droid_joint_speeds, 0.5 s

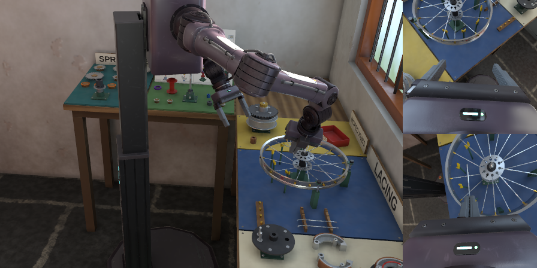R joints 81 76 -104 102 -59 18 47, 406 -302 181, -4 45 -89, 93 -32 -20, 1. L joints 23 45 -80 131 -15 -51 47, 283 -49 176, 34 -56 -76, -86 -52 0, 110. Torso joints 918. Base. Camera -196 -1453 952, 21 84 -50, 98 -22 4

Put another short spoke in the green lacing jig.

[0.18, -0.72, -0.19, -0.33, -0.37, 0.11, -0.83, 1.00, 0.00, 0.00, 0.00, 0.01, -0.01, -0.01, 0.01, 0.00, -0.003, 0.000, 0.000, 0.000]
